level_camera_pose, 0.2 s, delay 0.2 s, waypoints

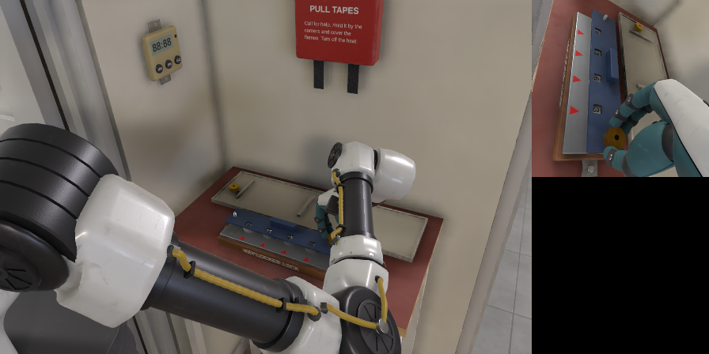R 102 584 665, 0 100 0, -58 0 81, 20, tips 15 28 124, 23 63 126, 6 63 126, -10 43 56, -22 42 51. Base. Camera 1525, -4 54 84, 100 6 0
R525646416500600500442500581020t500500500i500500500m500500500r500500500l500500500 B500500500

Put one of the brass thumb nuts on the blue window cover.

R525648416500600500442500582005t500512497i499494499m500493498
